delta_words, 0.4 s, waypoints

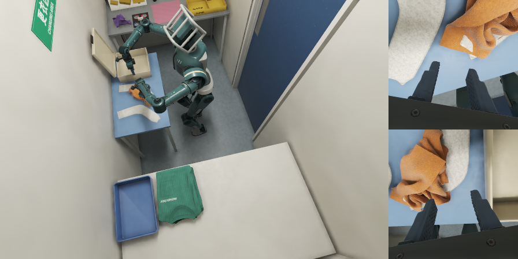R -563 1312 1114, 4 99 -12, -29 13 95, 50. L -432 1374 895, 3 100 5, 32 -6 95, 40. Base. Camera 1505, -3 92 40, 100 3 0

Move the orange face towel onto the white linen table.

R left 17 down 48 near 12 tipnear 5 cw 4 tipright 1 L left 21 down 64 near 4 tipaway 2 cw 7 B500500500
